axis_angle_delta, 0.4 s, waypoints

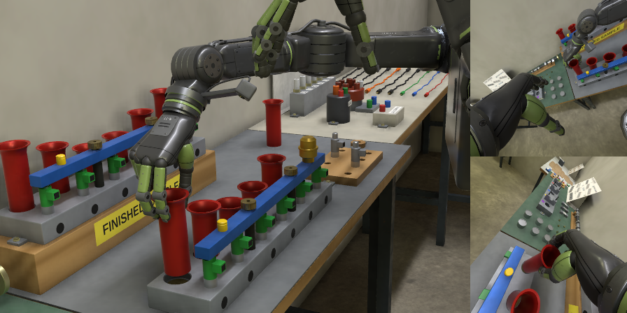R 516 265 160, 0 3 -100, 33 94 3, 35, tips 15 20 124, 24 70 126, 6 71 125, -10 43 56, -22 42 51. L 282 383 395, 0 0 -100, -100 0 0, 96, tips 15 12 123, 21 -106 124, 4 -106 125, -13 -107 122, -28 -104 102. Base. Camera 197 1100 519, 24 -92 -30, -97 -24 -4

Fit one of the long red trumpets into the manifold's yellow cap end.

right position: 0.0 0.0 -0.4; rotation: 0.74 0.53 0.41 0.1; gripper: 2.0; thumb: 0.1 1.1 -0.2; index: -0.1 -0.6 -0.1; middle: 0.0 -0.4 -0.1; ring: 0.0 0.0 0.0; little: 0.1 -0.2 0.1
left position: 0.0 0.0 0.0; rotation: 0.85 -0.52 0.12 0.1
base: 0.0 0.0 0.0
